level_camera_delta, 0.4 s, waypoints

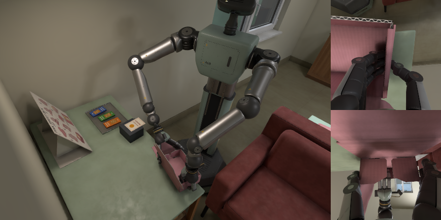R 94 1001 746, 46 57 -69, 83 1 56, 126, tips 0 -72 147, 23 85 141, 0 85 142, -23 86 141. L 188 1016 573, 1 100 1, 49 0 -87, 7, tips 0 15 143, 23 -10 146, 0 -10 146, -23 -11 145. Base. Camera 1824, 4 65 75, 100 -7 0

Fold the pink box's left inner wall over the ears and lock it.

R502502499500499500500t500493497i500500500m500500500r500494503 L500500500500500500499t500503501i500499500m500503501r500502501 B500500500
